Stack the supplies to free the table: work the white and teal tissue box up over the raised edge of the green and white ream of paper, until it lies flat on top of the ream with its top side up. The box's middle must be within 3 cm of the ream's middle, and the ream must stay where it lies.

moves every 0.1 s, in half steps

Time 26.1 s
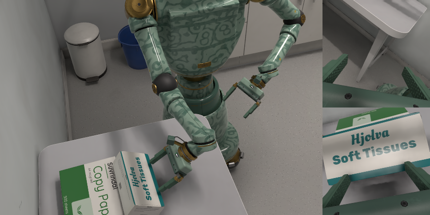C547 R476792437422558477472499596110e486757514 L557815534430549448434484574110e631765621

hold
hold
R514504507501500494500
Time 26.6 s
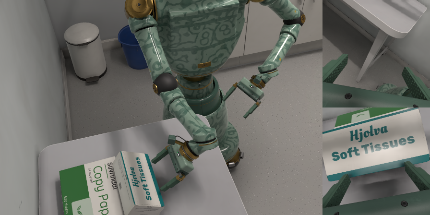C547 R479794439424562478472500596110e487757515 L557815534430549448434484574110e631765621

R515544505500500500500
R496548499
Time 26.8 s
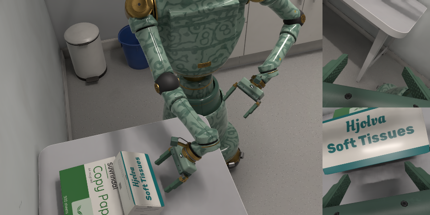C547 R481798439424562478472500596110e489756515 L557815534430549448434484574110e631765621

R478542493
R465526492
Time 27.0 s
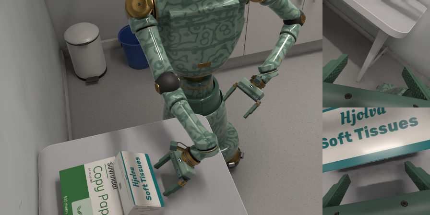C547 R478803438424561478472500596110e488756514 L557815534430549448434484574110e631765621

R463512490
R469502491
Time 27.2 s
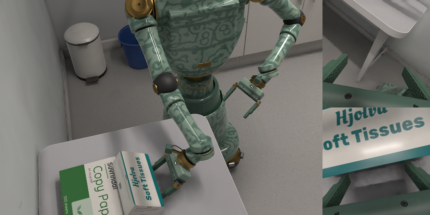C547 R474805437424561478472500596110e486756514 L557815534430549448434484574110e631765621

R476494493
R480482494
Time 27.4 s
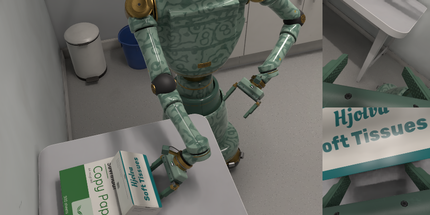C547 R472804437424562478472500596110e485757514 L557815534430549448434484574110e631765621

R483472498
R485466497
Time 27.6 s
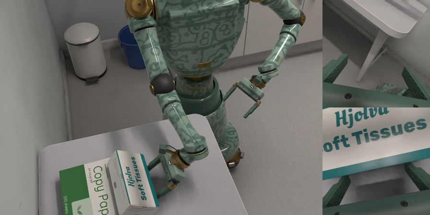C547 R470802436425562478472500596110e483758514 L557815534430549448434484574110e631765621

R485464495
R478466495e482500494
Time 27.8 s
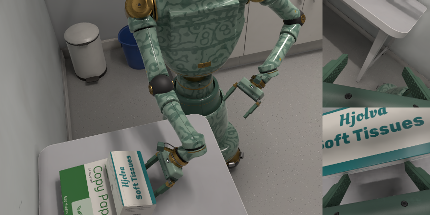C547 R469798435425562477471500596110e482758514 L557815534430549448434484574110e631765621

R474470496e478502493
R471474492
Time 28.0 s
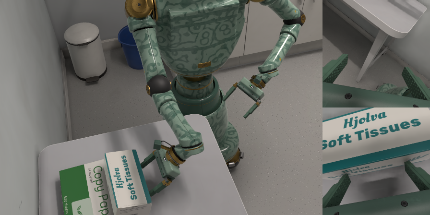C547 R466794435425562478472500596110e480759514 L557815534430549448434484574110e631765621

R467482491
R461490491
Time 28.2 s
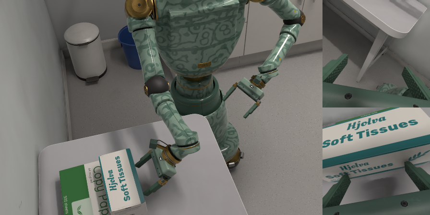C547 R463792434425562478472500596110e478759513 L557815534430549448434484574110e631765621

R452496489
R445498484
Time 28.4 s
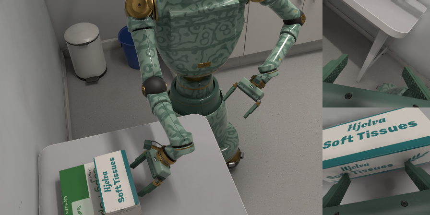C547 R458792433424562478472500596110e475759513 L557815534430549448434484574110e631765621

R441498483
R441500483
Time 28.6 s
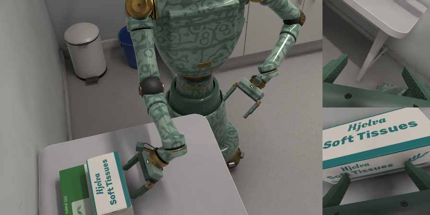C547 R451792430424562478472500596110e472758512 L557815534430549448434484574110e631765621

R443500485
R454498488
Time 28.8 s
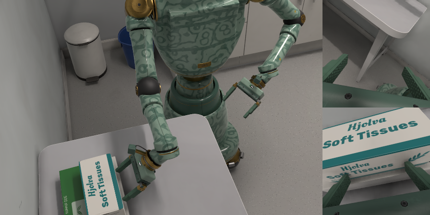C547 R445792429424562478472500596110e470758511 L557815534430549448434484574110e631765621

R463498490
R473498492
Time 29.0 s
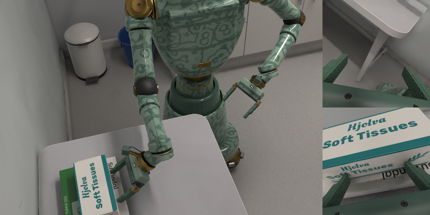C547 R441792428424562478472500596110e468757510 L557815534430549448434484574110e631765621

R481498496
hold
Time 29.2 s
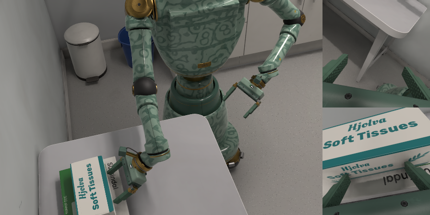C547 R439792427424562478472500596110e467757510 L557815534430549448434484574110e631765621

R498500500
hold
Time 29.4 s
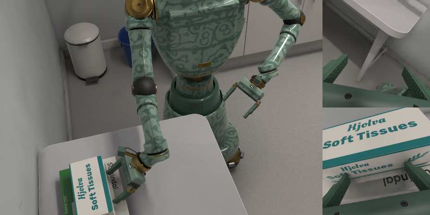C547 R438792427424561478472500596110e467757510 L557815534430549448434484574110e631765621

hold
R513492503
